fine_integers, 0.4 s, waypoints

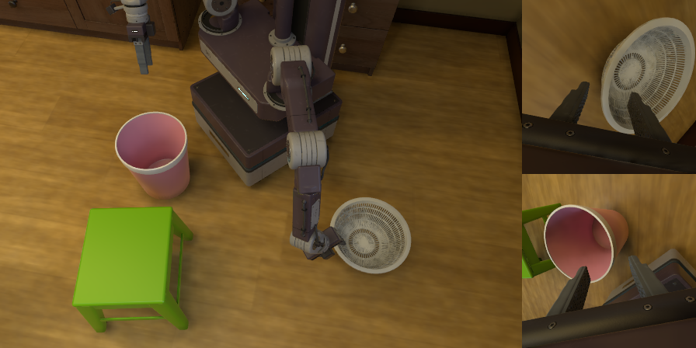R 349 -181 434, 21 32 -92, -52 -76 -38, 58. L 150 584 156, -49 8 -87, -86 15 50, 58. Camera 609 800 1405, -30 -40 -87, -82 58 1
34875,-18101,43422,-26396,8088,-1567,5818,14985,58430,15611,17738,-21057,-5599,5812

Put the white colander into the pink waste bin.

34872,-18107,43422,-26396,8089,-1567,5818,10566,59243,7356,17644,-21136,-5612,5812
